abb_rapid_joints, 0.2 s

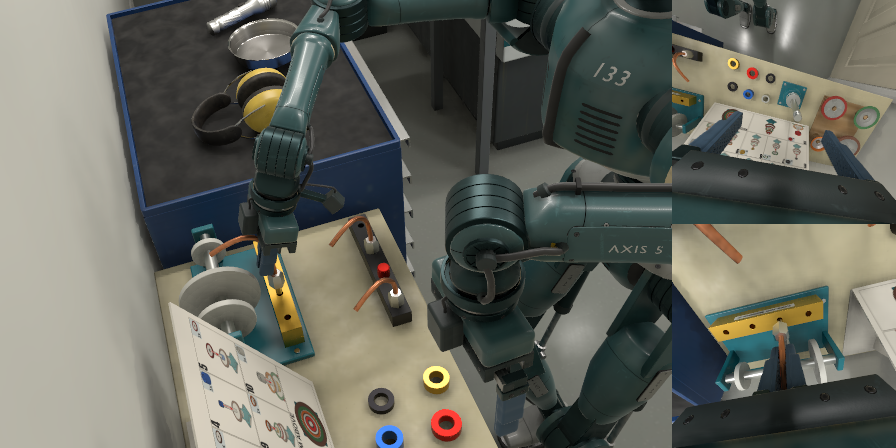R joints 92 19 -99 78 -100 75 -117, 577 -72 125, 26 -1 -96, 4 100 0, 7. L joints -29 130 38 93 124 -91 26, 442 344 339, 0 0 -100, 0 100 0, 110. Torso joints 441. Base. Camera 653 725 997, -16 -68 -71, -94 33 -10
T_ROB_R: MoveAbsJ [92.3,19.2,-99.2,78.0,-99.8,75.1,-116.6], vmax, fine, tool0;
T_ROB_R: g_MoveTo 7.4;
T_ROB_L: MoveAbsJ [-28.6,130.0,38.1,92.6,124.4,-90.7,25.5], vmax, fine, tool0;
T_ROB_L: g_MoveTo 110.0;
Set_torso [441.4];
Set_base [0.0,0.0,0.0];

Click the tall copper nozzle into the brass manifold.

T_ROB_R: MoveAbsJ [91.6,19.2,-99.6,78.0,-100.4,74.3,-116.5], vmax, fine, tool0;
T_ROB_R: g_MoveTo 0.4;
